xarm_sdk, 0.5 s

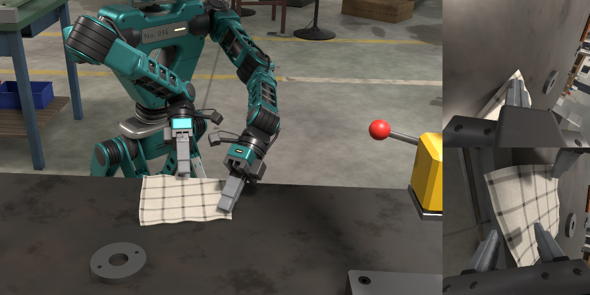R 429 -192 11, 61 -43 -67, 55 -39 74, 57. L 602 -213 17, 24 -74 -63, 19 -60 78, 0. Camera 1272 -801 619, -67 58 -46, 65 76 0
right.set_servo_cartesian([429.2, -192.5, 10.6, 132.0, -0.1, 54.7])
right.set_gripper_position(519)
left.set_servo_cartesian([602.0, -212.7, 16.6, 128.8, -0.4, 18.0])
left.set_gripper_position(0)

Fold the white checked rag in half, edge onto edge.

right.set_servo_cartesian([429.2, -192.4, 10.5, 132.1, -0.1, 54.7])
right.set_gripper_position(4)
left.set_servo_cartesian([601.7, -212.6, 14.3, 129.1, -0.3, 18.0])
left.set_gripper_position(1)
